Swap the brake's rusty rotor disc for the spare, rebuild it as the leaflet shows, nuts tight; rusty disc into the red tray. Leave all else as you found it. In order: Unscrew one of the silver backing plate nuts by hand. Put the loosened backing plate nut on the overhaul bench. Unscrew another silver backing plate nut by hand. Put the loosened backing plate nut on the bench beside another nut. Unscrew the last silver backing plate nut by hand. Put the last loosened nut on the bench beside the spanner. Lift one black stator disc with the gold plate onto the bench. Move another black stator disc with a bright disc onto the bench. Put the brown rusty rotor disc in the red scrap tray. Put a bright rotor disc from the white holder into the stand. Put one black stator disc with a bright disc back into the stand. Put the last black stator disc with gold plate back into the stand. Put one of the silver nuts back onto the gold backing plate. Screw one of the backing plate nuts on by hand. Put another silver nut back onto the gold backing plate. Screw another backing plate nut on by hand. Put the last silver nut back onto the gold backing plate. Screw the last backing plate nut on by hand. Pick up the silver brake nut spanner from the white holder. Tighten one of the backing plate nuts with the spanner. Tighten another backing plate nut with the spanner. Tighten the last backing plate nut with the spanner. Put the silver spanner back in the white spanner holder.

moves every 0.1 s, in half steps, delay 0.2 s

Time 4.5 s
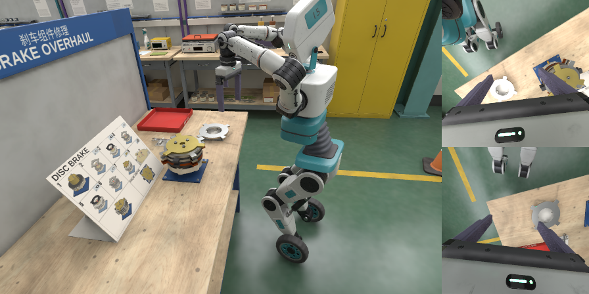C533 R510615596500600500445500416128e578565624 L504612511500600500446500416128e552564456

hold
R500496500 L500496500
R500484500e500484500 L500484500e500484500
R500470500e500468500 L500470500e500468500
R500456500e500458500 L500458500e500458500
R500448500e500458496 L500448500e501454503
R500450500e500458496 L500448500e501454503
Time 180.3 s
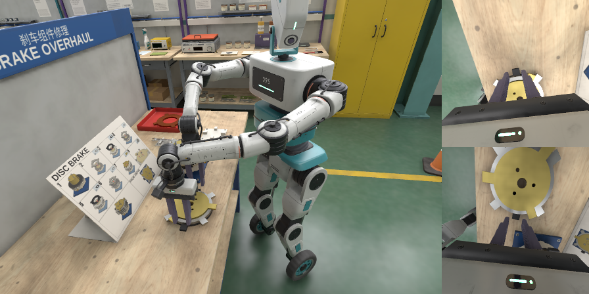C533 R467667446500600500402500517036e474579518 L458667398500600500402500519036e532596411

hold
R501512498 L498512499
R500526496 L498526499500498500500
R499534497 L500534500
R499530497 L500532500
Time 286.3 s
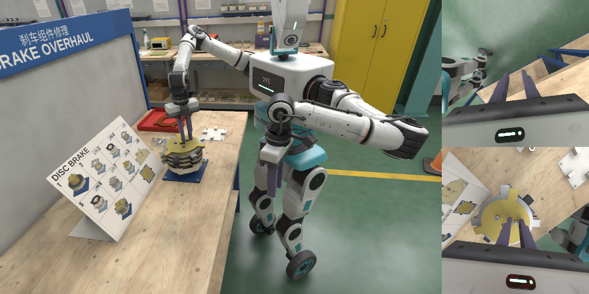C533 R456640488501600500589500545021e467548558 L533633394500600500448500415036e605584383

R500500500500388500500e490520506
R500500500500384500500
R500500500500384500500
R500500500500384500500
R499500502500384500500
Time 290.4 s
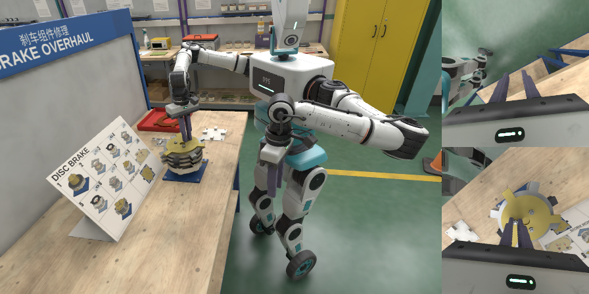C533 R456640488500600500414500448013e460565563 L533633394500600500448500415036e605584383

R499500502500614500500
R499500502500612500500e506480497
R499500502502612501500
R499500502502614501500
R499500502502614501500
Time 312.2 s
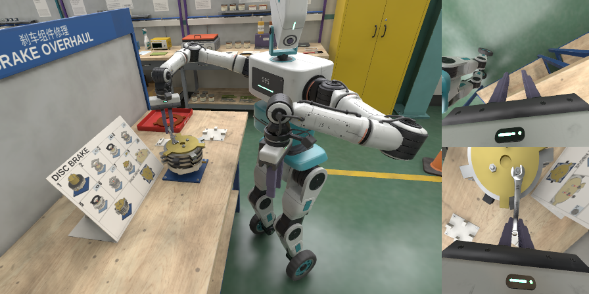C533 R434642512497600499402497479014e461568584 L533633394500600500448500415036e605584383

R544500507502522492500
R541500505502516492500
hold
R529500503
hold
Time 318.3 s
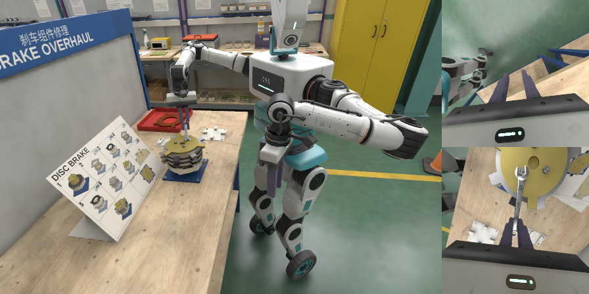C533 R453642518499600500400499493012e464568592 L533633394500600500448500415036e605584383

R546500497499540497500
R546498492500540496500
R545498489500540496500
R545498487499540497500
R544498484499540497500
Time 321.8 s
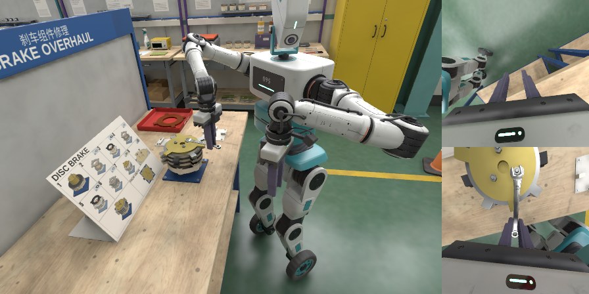C533 R483642475502600503555496583015e468554542 L533632395500600500448500415036e605584383

R478496462491516504500
R479498465493514505500
hold
R481496468491506504500
hold
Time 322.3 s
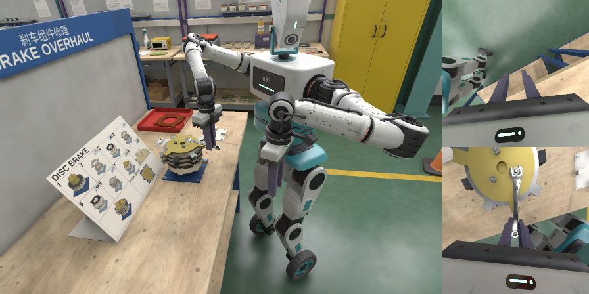C533 R482643474502600504560496580015e468554541 L533632395500600500448500415036e605584383

hold
R487496479489494503500
R494496490489482503500
R506496497491480504500
R518494501496484502500
R528482500499490502500
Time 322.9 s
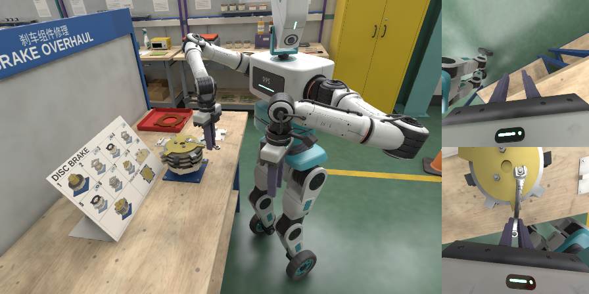C533 R482643473501600501552499586013e467554543 L533632394500600500448500415036e605584383

R522470499500492500500
R509474512500478500500
R494482531500458500500
R483490550500434500500
R476498565500416500500
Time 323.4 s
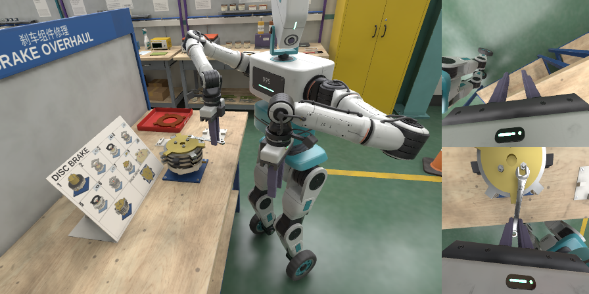C533 R486637477500600500532500595012e467552547 L533633394500600500448500415036e605584383

R471502573500406500500e480520579
R471500573501404498500e484520579
R475504567502412501500
R480510555502426501500
R486520536502452501500
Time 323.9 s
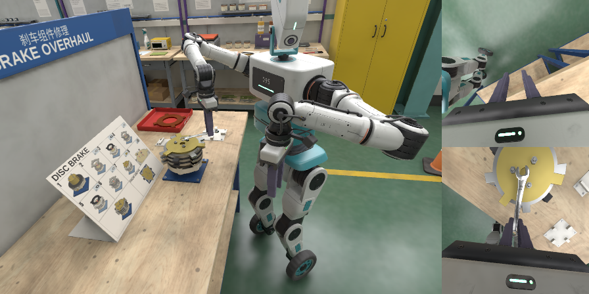C533 R480637494501600499458501591012e463556564 L533632394500600500448500415036e605584383

R493526517500476500500
R500520504
R500506500
hold
hold
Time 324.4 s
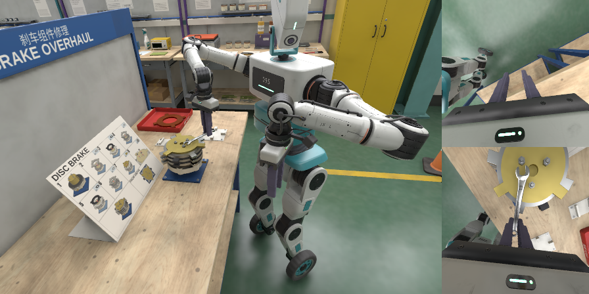C533 R478642500500600500432500573012e461561573 L533633394500600500448500415036e605584383

R498500499
R494504499502498501500
R492506498502496501500
R492502493
R494500490
R495498488
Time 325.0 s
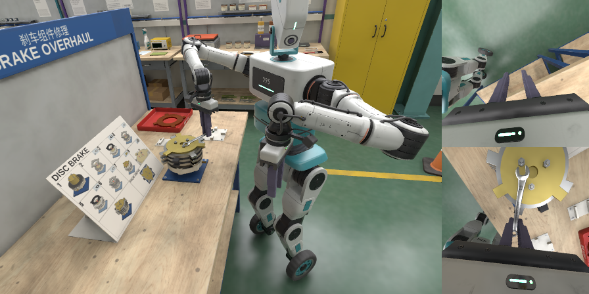C533 R477642500500600501431500572012e461562572 L533633394500600500448500415036e605584383

R492498486
R494500490
R494500490
R495500493
hold
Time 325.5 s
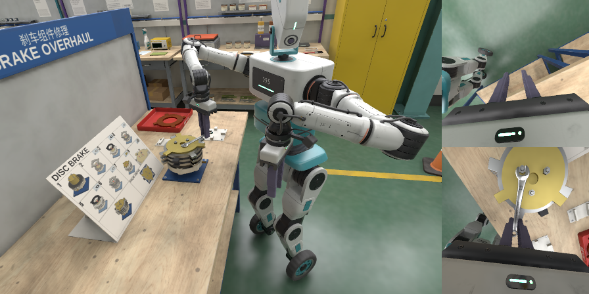C533 R475642497500600501431500572012e461562569 L533632394500600500448500415036e605584383

hold
R504500493499508502500
R511500485499518502500
R519498476500528500500
R520498470498534499500
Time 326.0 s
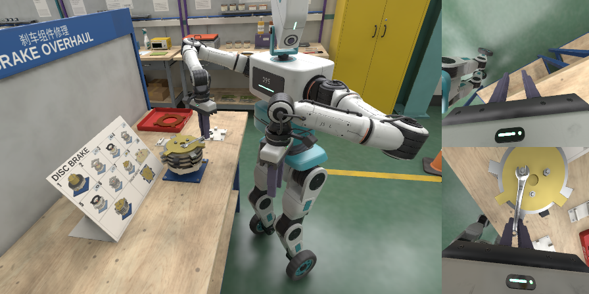C533 R476642496500600501434499575012e461562568 L533632394500600500448500415036e605584383

R519500467497536501500
R518500464497538501500
R517498463500538500500e510486459
R513500461500538500500e511484460
R511500460497538501500
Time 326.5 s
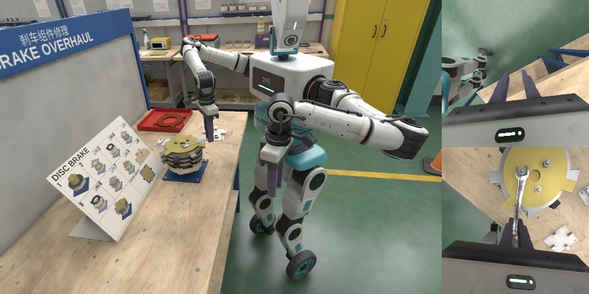C533 R481642488500600501462499592012e462560559 L533632394500600500448500415036e605584383

R508500458497538501500
R505500459497538501500
R503500455497540501500
R500500456497540501500
R496500459497538501500
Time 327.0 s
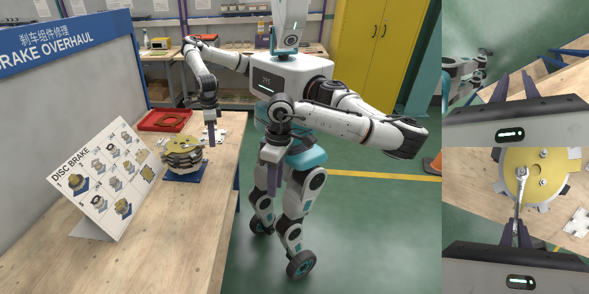C533 R484642478500600501495499600012e465557549 L533632394500600500448500415036e605584383

R495500458497538501500
R491500456497540501500
R487500455497540501500
R484500456497540501500
R480500458497540501500
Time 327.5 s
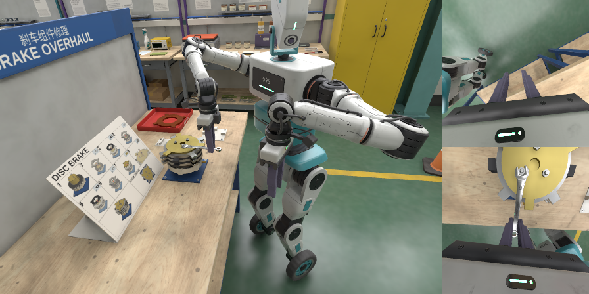C533 R483642467500600501530499595012e468557539 L533632394500600500448500415036e605584383

R477500459497540501500
R473498459497542501500
R470498460497542501500
R468498463497542501500
R465500466496542502500
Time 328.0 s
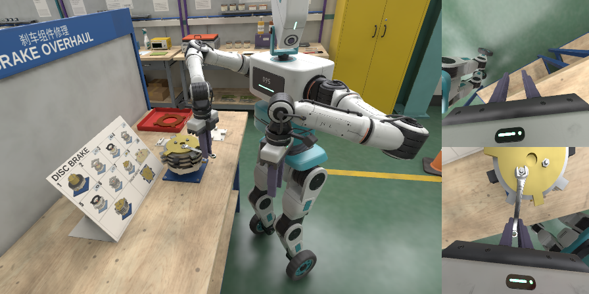C533 R478642458501600501561498579013e471559531 L533632394500600500448500415036e605584383

R462498466496542502500
R458500469498542503500
R455500469498542503500
R453500473498542503500
R451500476498542503500
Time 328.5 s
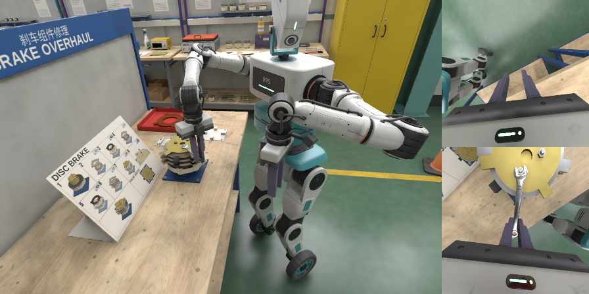C533 R470642450502600501587498550013e474562523 L533632394500600500448500415036e605584383

R449500480497542505500
R452500484497538505500
R454500487497534505500
R459500490497526505500
R465500493497520505500
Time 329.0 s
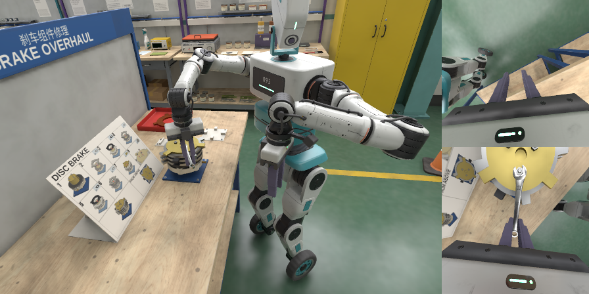C533 R463642447502600501597498523013e476565519 L533632394500600500448500415036e605584383

hold
R477500496
hold
hold
R488500497498496503500
R498500499498486503500
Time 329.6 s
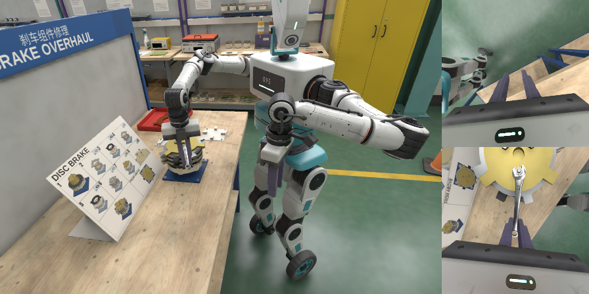C533 R460642446502600501599498515014e477566518 L533632394500600500448500415036e605584383

R509498492498486503500
R522498485499486502500
R538496487500476500500
R547496502500464500500
R560496528500446500500
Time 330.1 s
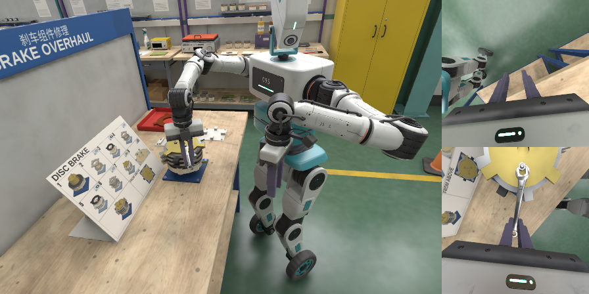C533 R464642444500600500596500526012e477565518 L533632394500600500448500415036e605584383

R567498548501432498500
R565498563501424498500
R559500574503420499500
R547502574503428499500
R534500566501440498500
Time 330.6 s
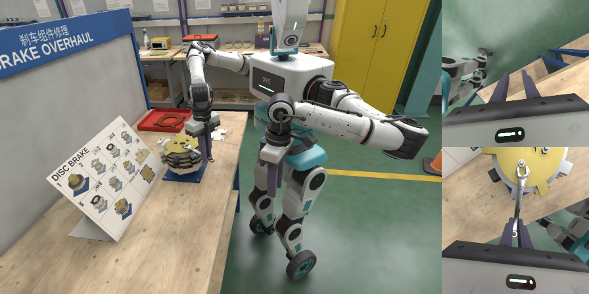C533 R482641456500600499560501580012e472558529 L533633394500600500448500415036e605584383

R523498548501456498500
R514500531503472499500e495490520
hold
R501500503500498500500
R500500500500500500500
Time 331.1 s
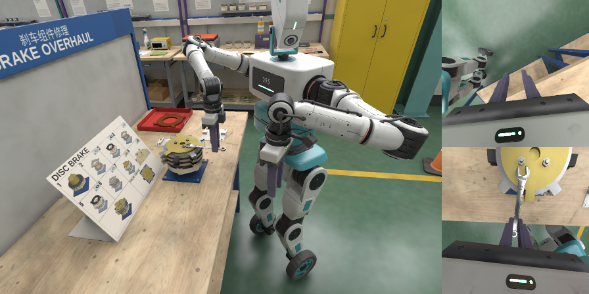C533 R488641468500600500528500596012e469556538 L533632394500600500448500415036e605584383

hold
hold
R496502502500498500500
R494506506502496501500
R491506504
R490502501
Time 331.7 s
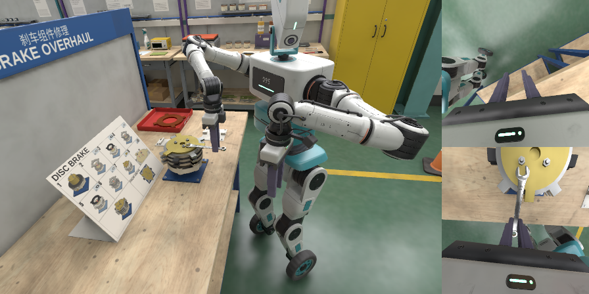C533 R487642468500600500527500596012e469556538 L533633394500600500448500415036e605584383

R489498498
R487500499
R488500500
R488500500
R489498498
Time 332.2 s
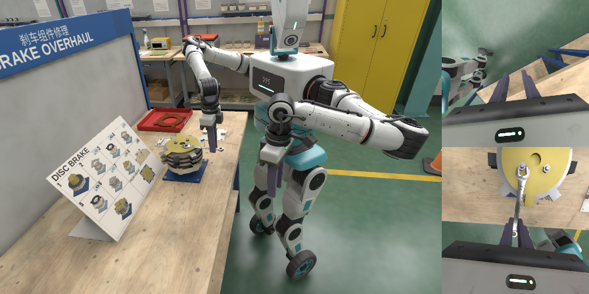C533 R484642468500600501526499597012e468556539 L533632394500600500448500415036e605584383

hold
R497500501499500502500
hold
hold
R495500493500508500500
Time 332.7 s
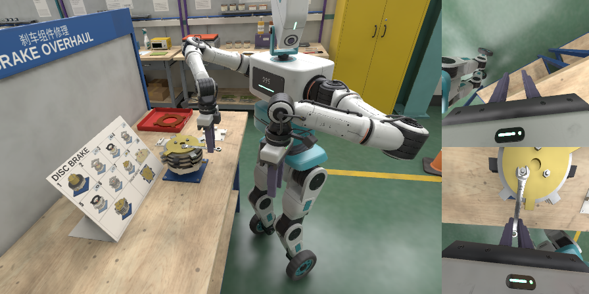C533 R483642468500600501526499597012e468557539 L533632394500600500448500415036e605584383

R494500483500518500500
R490500473500526500500
R484498460497536501500
R478500450496542502500
R473500447495544504500
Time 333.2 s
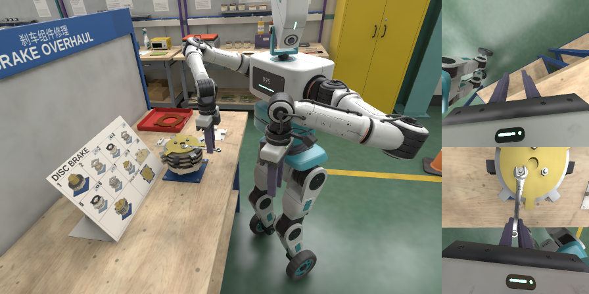C533 R482642467501600502534498594013e469557536 L533632394500600500448500415036e605584383

R469498450494542503500
R466498450494542503500
R463498453494542503500
R458498453493544505500
R454498455493544505500
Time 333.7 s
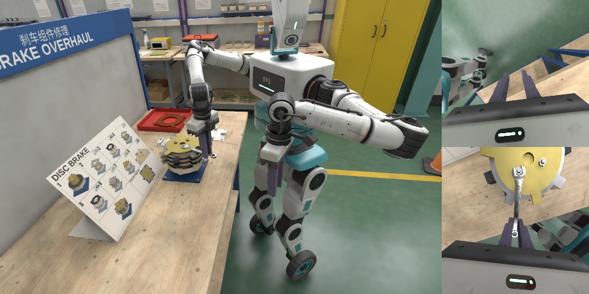C533 R478643458502600503564496577014e472559529 L533632394500600500448500415036e605584383

R452498458494542506500
R449498461494542506500
R445498463494544506500
R446498469494540506500
R449498473493534508500
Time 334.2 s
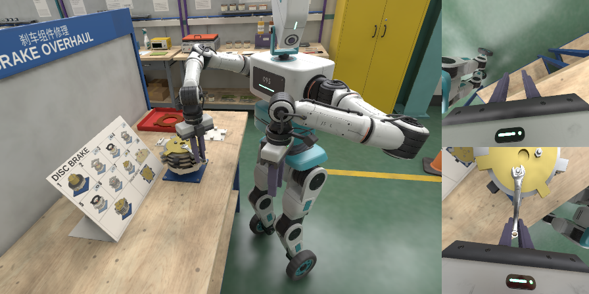C533 R471643451503600503586496551014e475562522 L534632394500600500448500415036e605584383

R453498477495528509500
R454498480495522509500
hold
hold
R456498479
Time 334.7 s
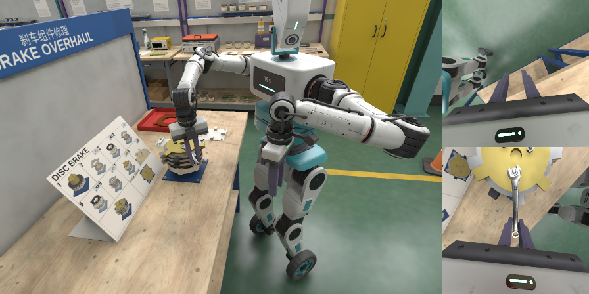C533 R468643449504600504595495531016e476565519 L534632395500600500448500415036e605584383

R456498479491508511500
R467496485490496510500
R480496491491484508500
R494496494493478508500
R506496494496478507500
R516488488497486505500
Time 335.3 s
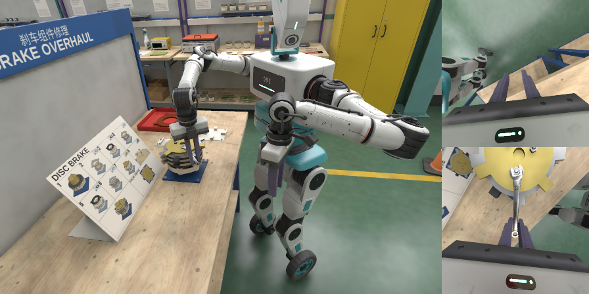C533 R468643449503600502593496538015e475563521 L534632394500600500448500415036e605584383

R521478484
R511464493500498500500
R500458507500496500500
R486470536500488500500
R472488565500482500500
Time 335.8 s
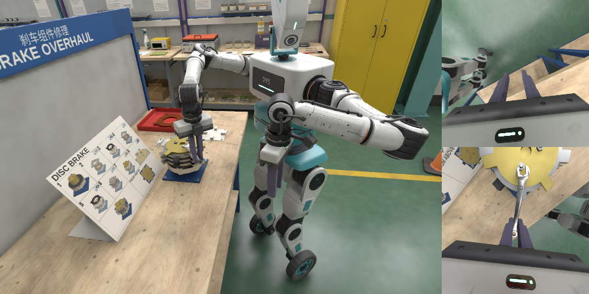C533 R471638447500600501588500548012e477560521 L533633394500600500448500415036e605584383

R458496589501478498500
R450498605501474498500
R449498612500470500500
R448500613503470499500
R446500612503470499500
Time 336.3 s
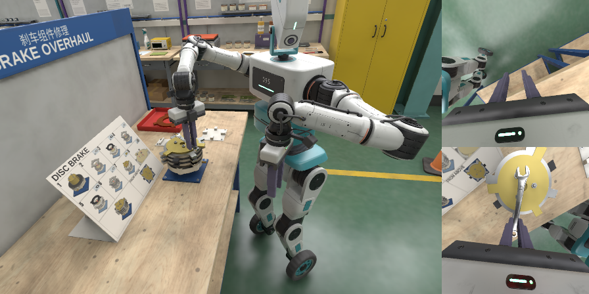C533 R461634468500600499576500565012e466555546 L533633394500600500448500415036e605584383

R446500612503470499500e486502603
R447500611502472501500
R447500611502472501500
R447500611502470501500
R446500612502470501500
